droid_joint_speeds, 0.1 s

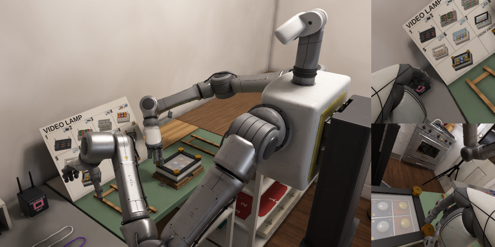R joints 76 18 -84 54 -54 75 81, 563 92 77, -2 1 -100, -75 66 2, 8, tips 16 36 133, 29 72 136, 6 49 126, -11 47 60. L joints 9 46 6 128 42 -93 25, 541 440 162, 0 -1 -100, -100 0 0, 104, tips 7 24 126, 25 -126 126, 7 -126 127, -11 -127 123. Torso joints 796. Base. Camera -246 914 830, 56 -70 -45, -78 -63 1

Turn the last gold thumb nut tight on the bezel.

[0.03, -0.01, 0.01, -0.02, 0.01, 0.02, 0.01, 0.85, -0.010, -0.038, -0.002, 0.002, 0.044, -0.005, 0.010, 0.065, 0.020, 0.000, -0.011, 0.010, 0.00, 0.00, 0.00, -0.01, 0.00, 0.01, -0.01, 0.00, 0.000, 0.000, 0.000, 0.000, 0.000, 0.000, 0.000, 0.000, 0.000, 0.000, 0.000, 0.000, 0.000, 0.000, 0.000, 0.00]
